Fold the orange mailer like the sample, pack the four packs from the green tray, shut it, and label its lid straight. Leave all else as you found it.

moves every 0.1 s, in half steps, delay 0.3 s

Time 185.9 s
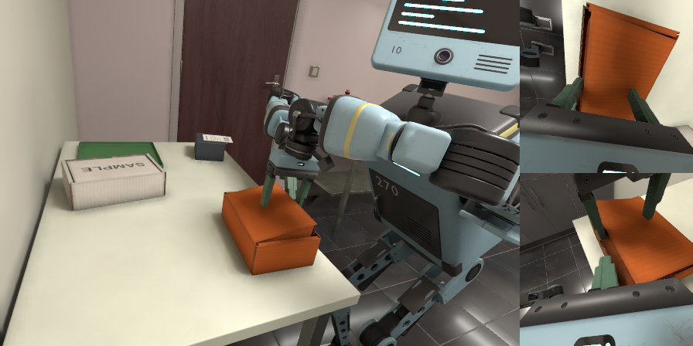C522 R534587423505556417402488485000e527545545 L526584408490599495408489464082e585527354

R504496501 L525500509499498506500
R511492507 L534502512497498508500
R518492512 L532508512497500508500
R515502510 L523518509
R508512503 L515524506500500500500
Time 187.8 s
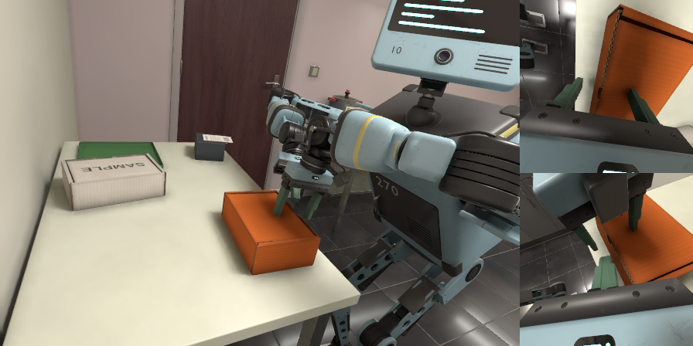C522 R537587427504558419402487486000e528545548 L535591411483598493409482463081e587528351

R456488593511508525500 L500460498
R454490593511508525500 L490434487506500501500
R451496591511508523500 L484432472511502505460
R451496591511508523500 L472452459519506510460e531500462
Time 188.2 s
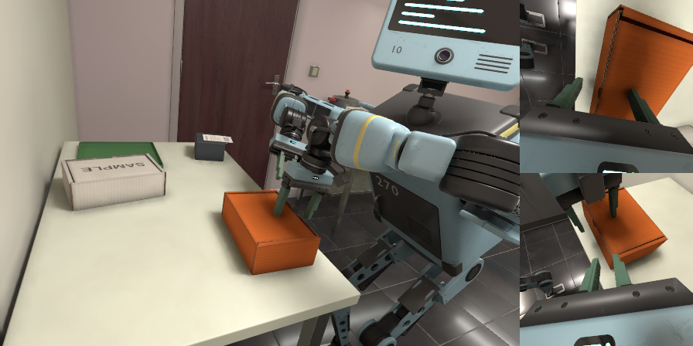C522 R530582442493562422404475489024e538542564 L535591411483598493409481463082e587528351

R451498591511508523500 L465478452526506513460
R456498593511508523500 L458492445530506516460
R460498596511508523500 L454496441530508516460
R466500597511508523500 L453496438530508516462
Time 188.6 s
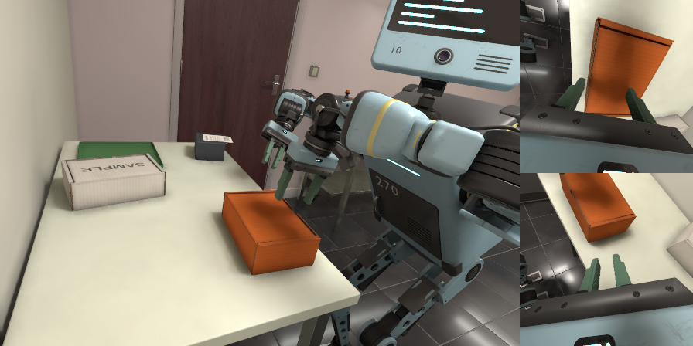C522 R518579465474566429410457493024e552547579 L531578406480598502409482463067e592525346

R473500600511508523500e581538536 L454496439530508516500
R477500602511508523500e585544531 L463498450524506515500e525534473
R479500602511508523500e586544527 L475498465517504510500
R479498602511508523500e581538518 L487498481509502505500
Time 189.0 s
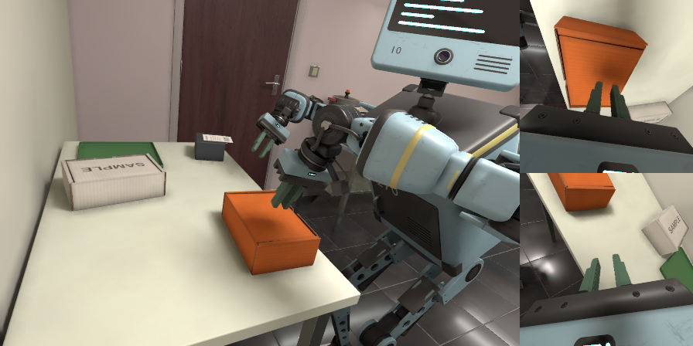C522 R509579487459565436419442494024e569554589 L521576393469592526409480464009e600535334

R477502602511508523500e578534512 L495502495
R475504600511508525500e573530507
R473506598511508525500e567526503
R468510595511508523500e552522499 L500500500
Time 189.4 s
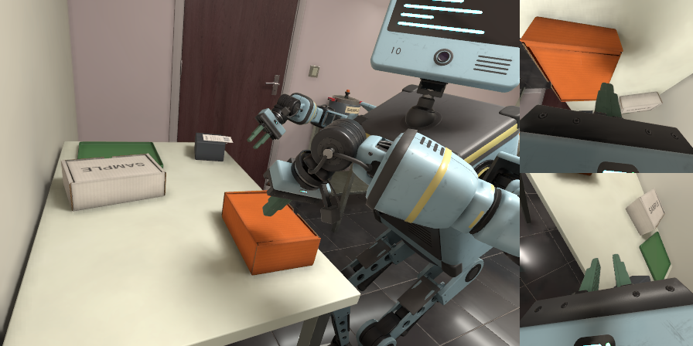C522 R505579509444561445430429493024e587563595 L515576385464584539410478464000e604541330

R463518590509508521500e540520497
R465518573506506517500e524512497
R475514552506504513500e514506498
R487508526e506504499
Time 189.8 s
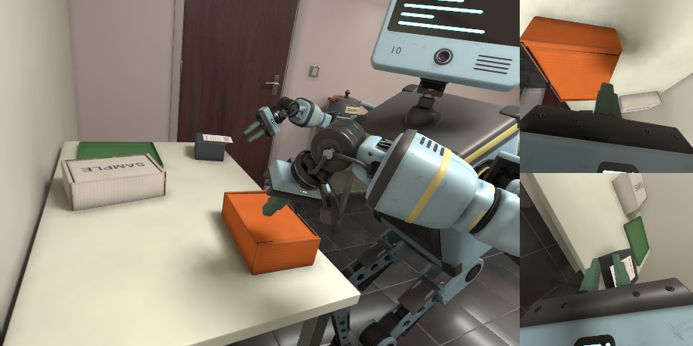C522 R499580531430554453443418490024e602569596 L515576385463584539410478464000e604541330

Re502504500
hold
R500500500
hold
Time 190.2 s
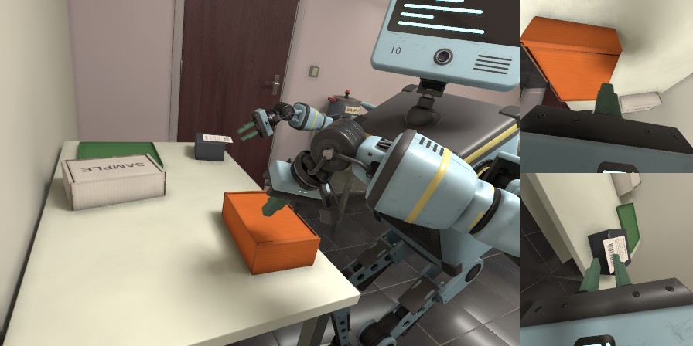C522 R493583543424549457451413489024e606571595 L515576385463584539410478464000e603541330

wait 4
R500498500
hold
hold
hold
R475514493500502500500
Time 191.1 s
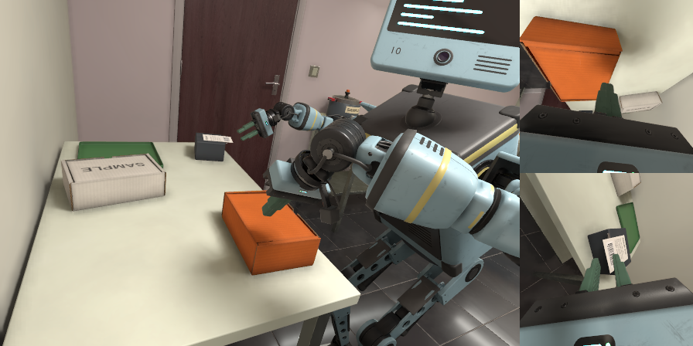C522 R493583543424549458451414489024e606571595 L515576385463584539410478464000e603541330

R450526488
R446526489
R459516493e462492499
R479494497500500502500
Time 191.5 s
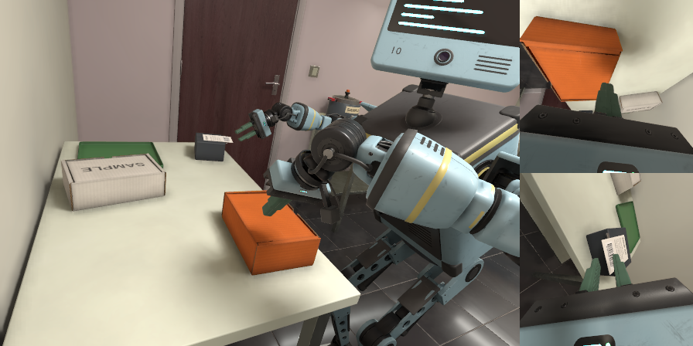C522 R489585542423549458451414489024e604570595 L515576385463584539410477464000e603541330

R496476499
R504480499
hold
R500500500
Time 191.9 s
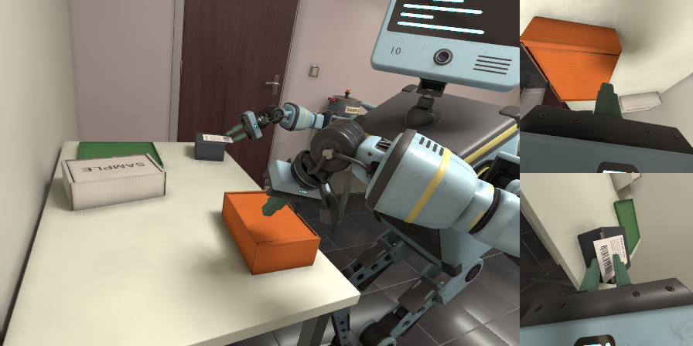C522 R482587541423548458451413489024e595568595 L515576385463584539410478464000e603541330

R500500500500500500476
R500500500
hold
hold
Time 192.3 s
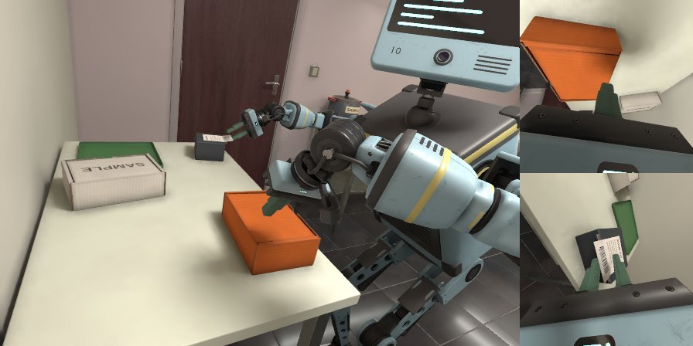C522 R482584541423548458452413489024e595568595 L515576385463584539410478464000e603541330

R500496500
R504474501e498488500
R508448501e500484502
R511424494e496486503
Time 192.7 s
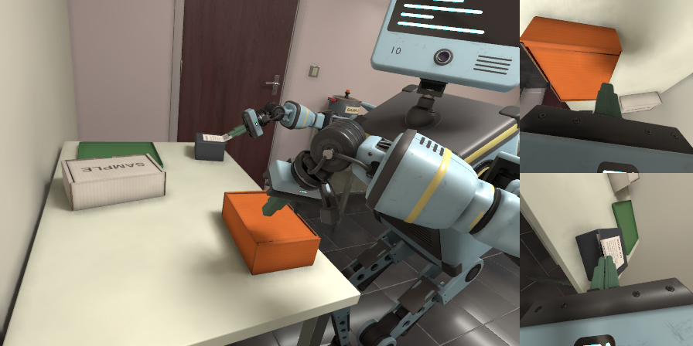C522 R482584541423548458452413489000e595568595 L515576385463584539410478464000e603541330

R512414482e484488500
R505438447500498500500e467486498
R499472415e451480494
R495494400500496500500e442474491
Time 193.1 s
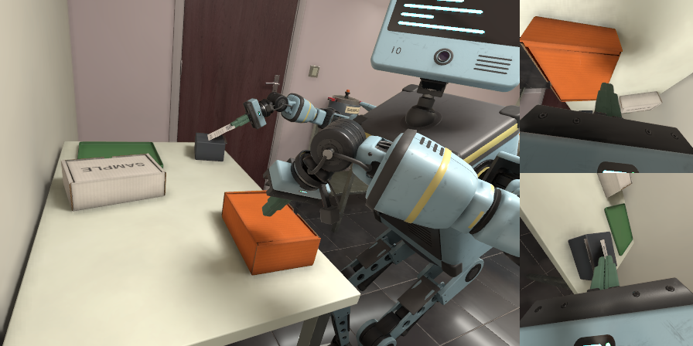C522 R484572540423548458452413489000e595565596 L515576385463584539410478464000e603541330

R496500396e433474485
R496500396500496500500
R497500398
R497502398500496500500
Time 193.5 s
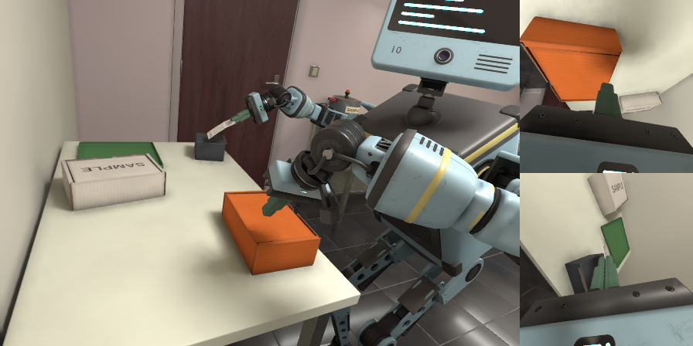C522 R484565522424548456452413488000e585561594 L515576385463584539410478464000e604541330

R497500398
R499500399500498500500
R507500398500496500500
R524500404
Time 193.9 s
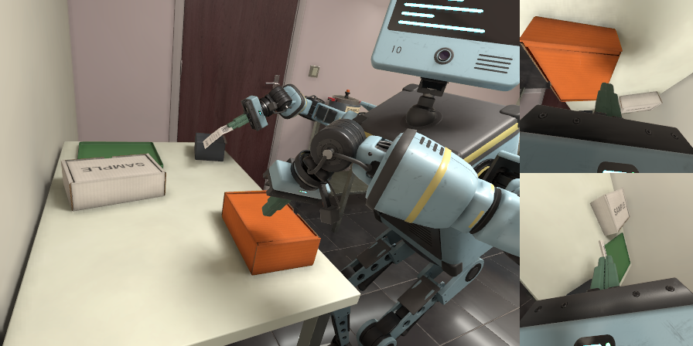C522 R483566499425548455452413486000e568553589 L515576385463584539410478464000e604541330

R540500408500496500500
R553502412e444472443
R555502414500496500500e446470439
R555500414500496500500e445474431
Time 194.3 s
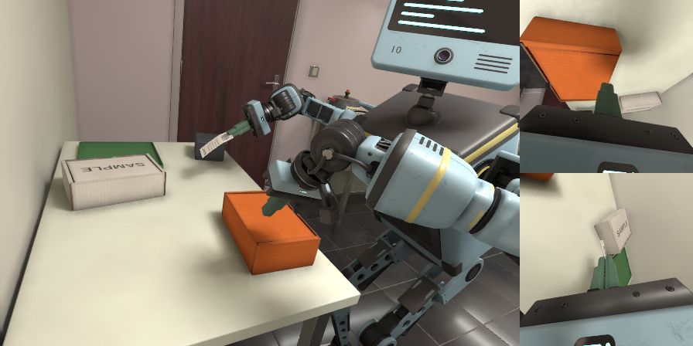C522 R487566477426549453452413485000e551546578 L515576385463584539410478464000e604541330

R555502414500496500500e445474418
R557504414500496500500e448472410
R557500414e451472404
R555502414500496500500e458476399
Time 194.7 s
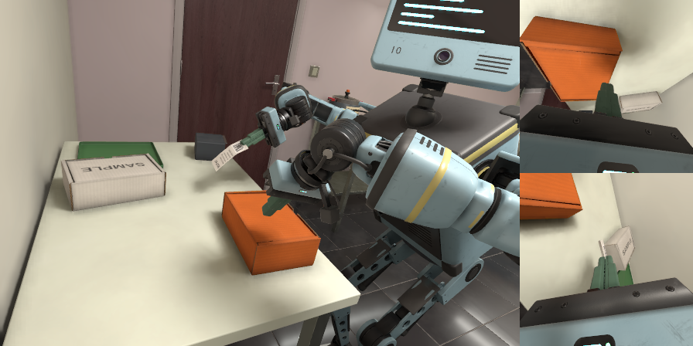C522 R499566457428549451453413484000e539540564 L515576385463584539410478464000e603541330

R555502414e466478392
R553502412500496500500e473480389
R553502410e481482386
R545506409500496500500e493480386 L499498504
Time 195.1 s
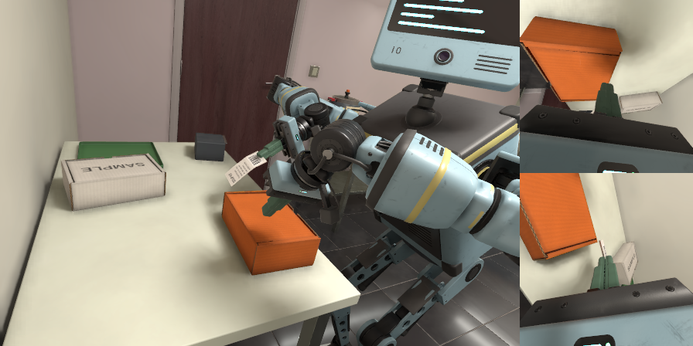C522 R512567438429549449453413482000e528534543 L515576385463585539410478464000e603541330

R536510408e500482393 L495496509
R526508424498498500500e505492413
R517506445e504500441
R509504473500498500500
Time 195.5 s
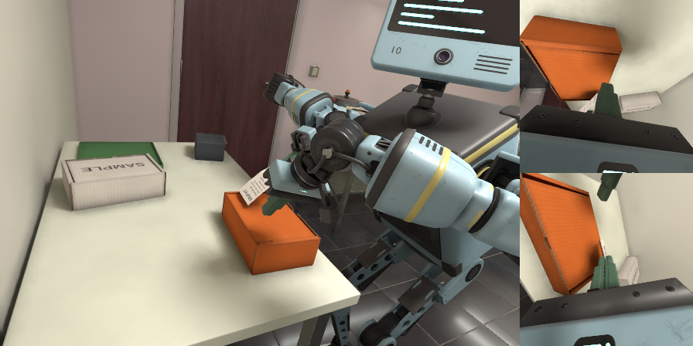C522 R522568418430549447454413481000e524530517 L515575385463584539410478464000e603541330

hold
hold
hold
hold
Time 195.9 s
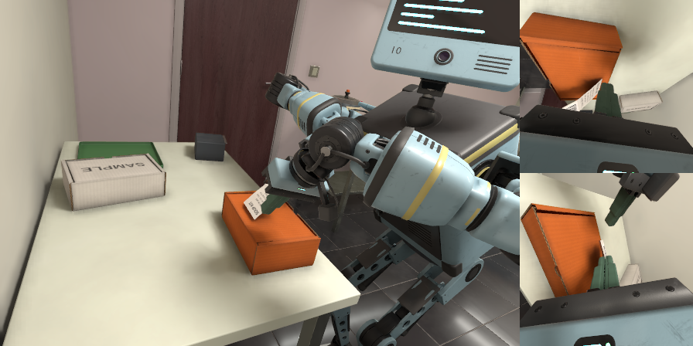C522 R526569408431548447454413481000e524529503 L514575386463584539410478464000e603541330

R502512500
R506524501 L499502504
R508536501500498498500 L491508523
R508542503 L482514545
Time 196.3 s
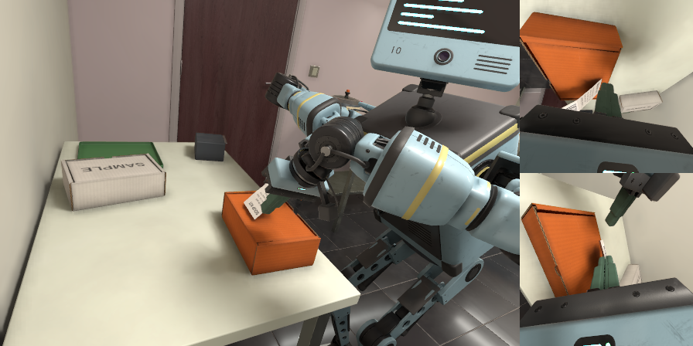C522 R525569408431548446454413481000e524529503 L514575386463584539410478464000e603541330

R509546505500498500500 L477518555500498500500
R510544503 L477518557
R508536501500498500500 L479518555
R506526499e497508496 L480518551e469500528
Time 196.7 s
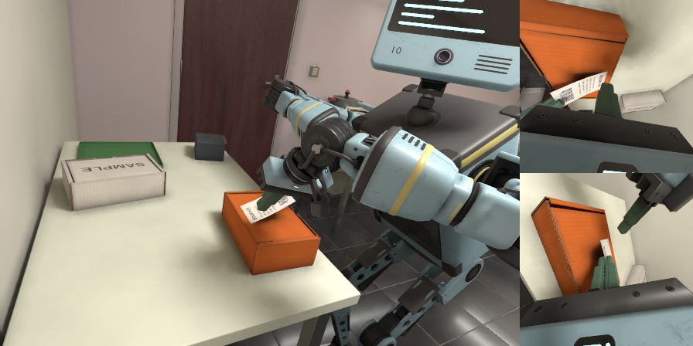C522 R527577409432549446454414481000e523533502 L512577393463584539410478463000e599541333

R502514500 L488528534e484504516
L498538512e498516500
L502536500e501518496
R502500500500500500510 L502528498e503510496
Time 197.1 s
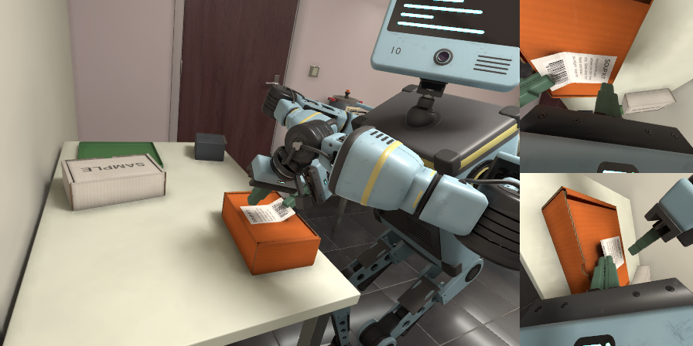C522 R529584409432549445454413480000e523538500 L508581403463585539410478463000e592542340

L500516500e502506498
hold
hold
hold
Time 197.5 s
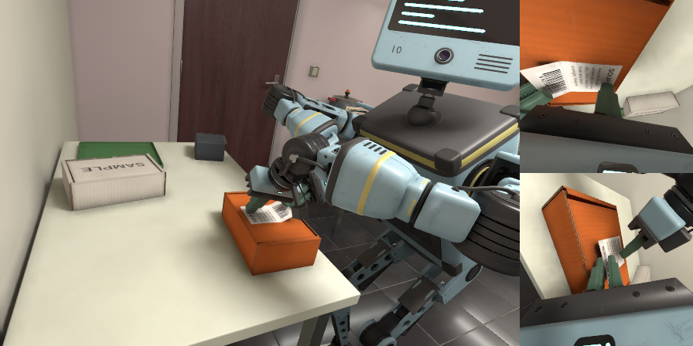C522 R529585409432548445454413480010e523538500 L507587405462584539410477463000e591544340

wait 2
R498500500
R503498504
R514490512
R523482521 L500510500
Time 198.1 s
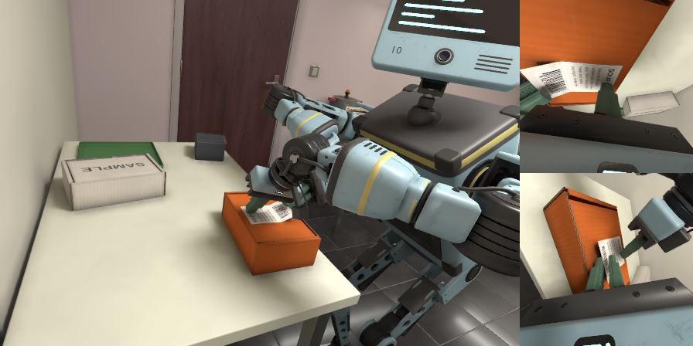C522 R529585409432548445454413480010e523538500 L507587405462584539410477463000e592545340

R530476532 L502492500
R528474543502500498540 L506476503
R506478550503500492540 L534482516
R483482555506500485540 L558506525
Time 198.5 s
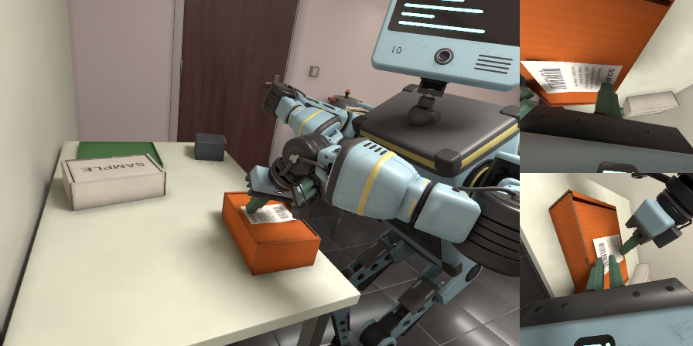C522 R532582412432548445454413480010e523536501 L507587405462584539410477463000e591545340

R462480567509500479540e505484614 L543524517e518500482
R452476579512500472540e516484635 L515528506
R446472584512500470500e526492638 L500516502
R444470578512500470500e532496621
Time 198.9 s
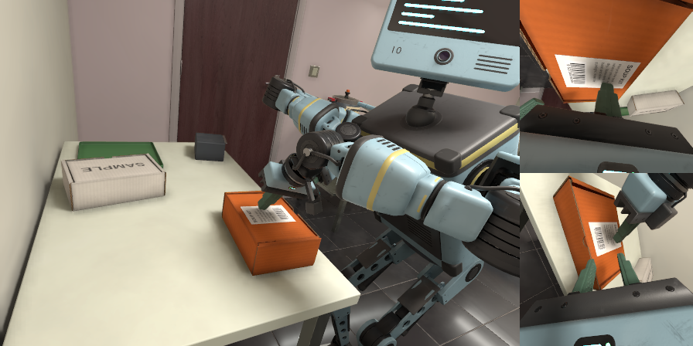C522 R533577424437556446447418477047e523533512 L516586408463584539410477463000e594543337

R453476561509500475500e529500583
R467482543506500483500e521502554
R483492522505500491500
R493498507
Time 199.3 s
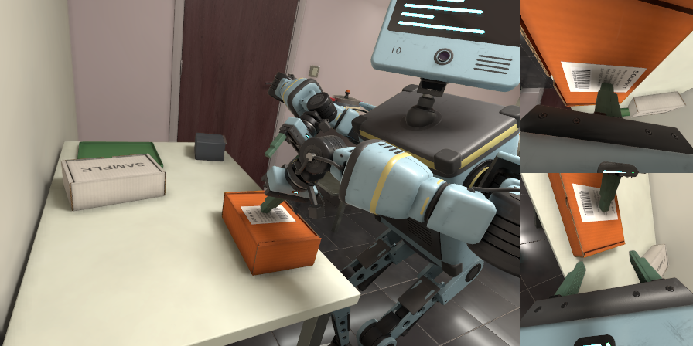C522 R521570442450572452431434471080e528531541 L516588408462584539410477463000e595543336

R498500498500500500500
L500508502
L500490502
L507472505
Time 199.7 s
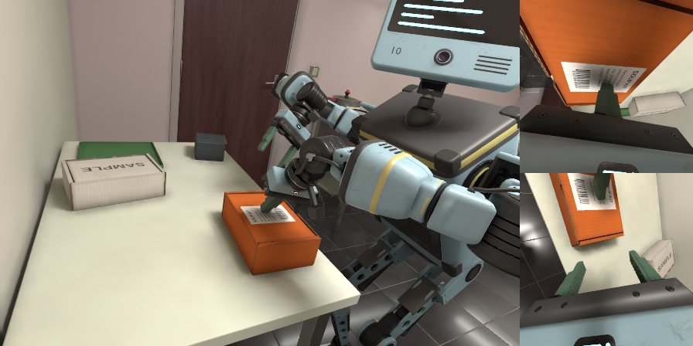C522 R518569446455576454427439469080e531531548 L516588408462584539410477463000e595543336

L532482514
L557506523
L543524517e516500486
L515528506
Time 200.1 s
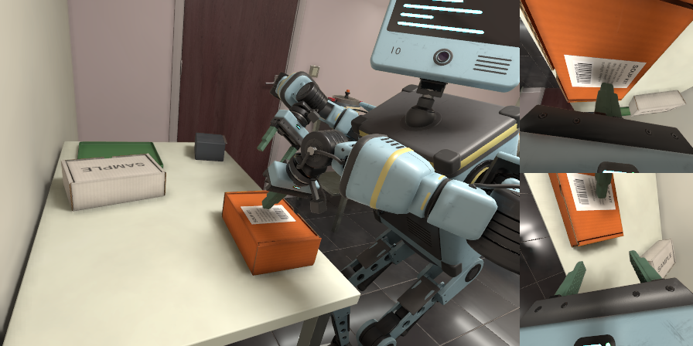C522 R518569446455576454427438469080e531531548 L518584409463584539410478463000e595542336

L500518502500500500500
hold
hold
hold
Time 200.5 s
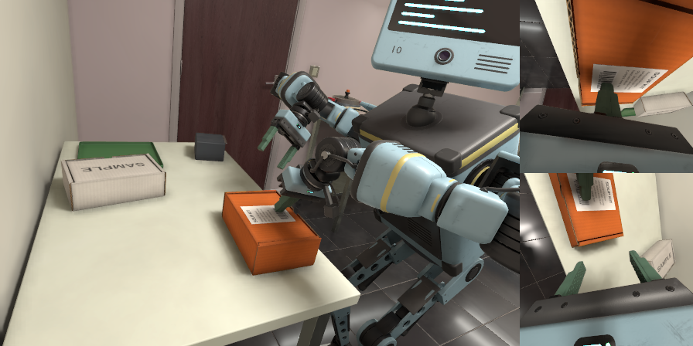C522 R518569446455576454427438469080e531531548 L525588412462584539410477463000e598542334

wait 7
R496502503
hold
hold
hold
L498496500
L500478500500500498540
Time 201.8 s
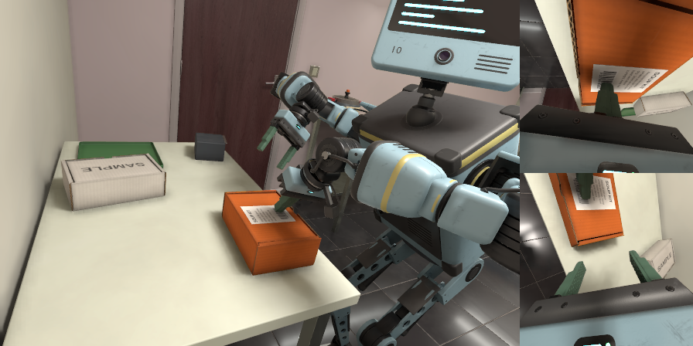C522 R518569446455576454427438469080e531531548 L525588412462584539410477463000e598542334

L503460492500500500540
L510452481500500500540
L521448463500500500540
L531448445500500500540e550482467
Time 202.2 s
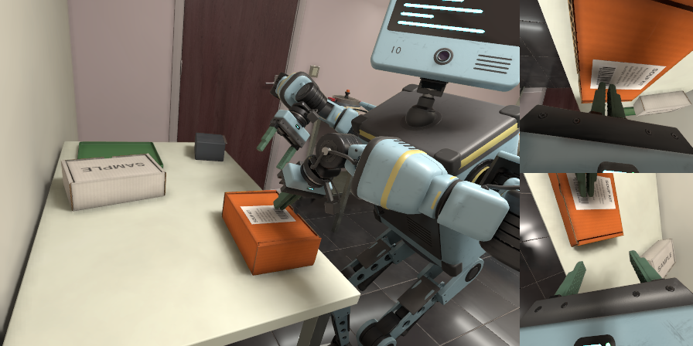C522 R517569446455576454427438469080e531531548 L525585412463584539410478463013e598541334

L540460434500500500531e562488462
L543472430e569498459
L545478426e568506463
L545478430e568506467
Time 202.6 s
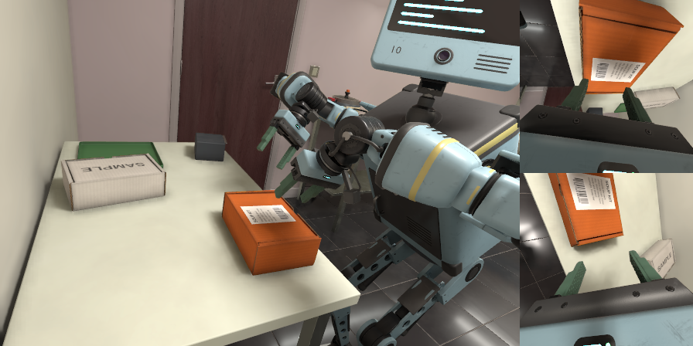C522 R518569446455576453427438469080e531531548 L530574402462584539410477462071e605537329

L537484443e557506474
L525490460e536506485
L511496478e517502494
L503500494
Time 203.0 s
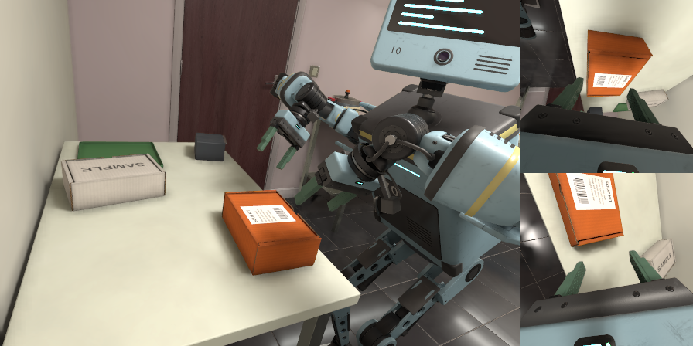C522 R518569446455576453427438469080e531531548 L540569387462584539410477462080e620538321

hold
hold
hold
hold
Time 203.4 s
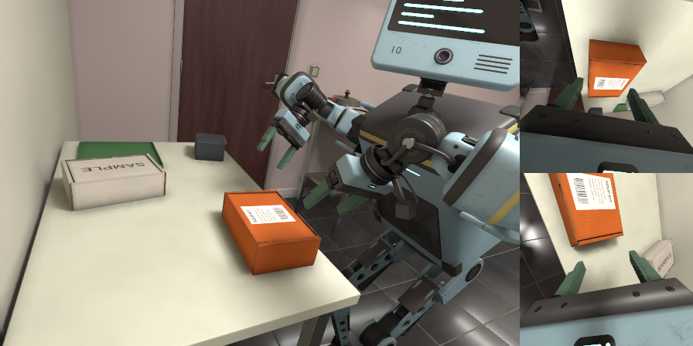C522 R518569446455576454427438469080e531531548 L543568383463584539410477463080e625538319

hold
hold
hold
hold
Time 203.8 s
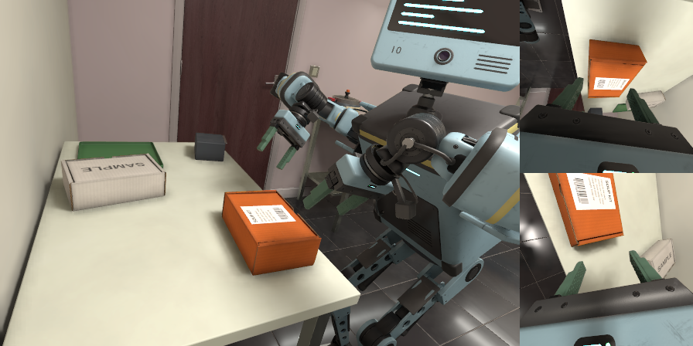C522 R518569446455576454427438469080e531531548 L543568383463584539410477462080e625538319

hold
hold
hold
hold
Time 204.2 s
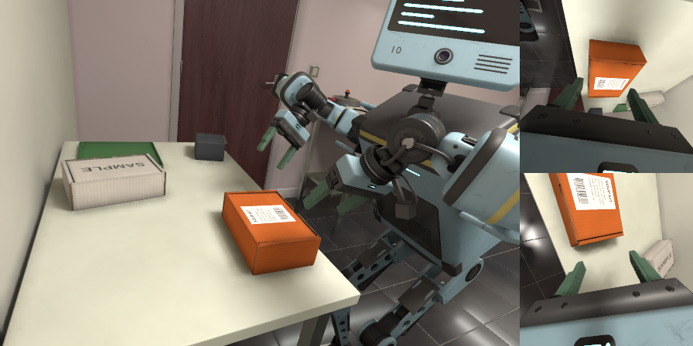C522 R518569446455576454427438469080e531531548 L543568383463584539410477462080e625538319

done
